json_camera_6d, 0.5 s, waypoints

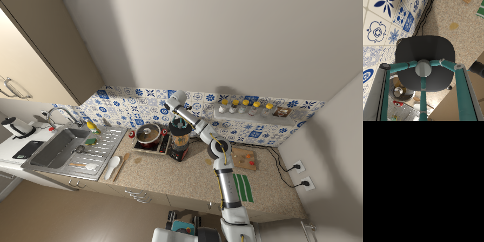R -8 33 967, 2 60 80, -17 79 -59, 40, tips 0 -25 199, 23 12 199, -24 13 198. Base. Camera 2033, 0 -68 -73
{"arm": {"position": [-0.008, 0.033, 0.967], "rotation": [0.985, 0.123, -0.121, -0.170, 0.792, -0.586], "gripper": 0.040, "thumb": [0.000, -0.025, 0.199], "index": [0.023, 0.012, 0.199], "middle": [-0.024, 0.013, 0.198]}, "base": [0.000, 0.000, 0.000]}

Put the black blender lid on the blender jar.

{"arm": {"position": [-0.008, 0.042, 0.978], "rotation": [0.985, 0.120, -0.122, -0.170, 0.788, -0.591], "gripper": 0.024, "thumb": [0.000, -0.003, 0.192], "index": [-0.004, -0.003, 0.188], "middle": [0.004, -0.002, 0.189]}, "base": [0.000, 0.000, 0.000]}
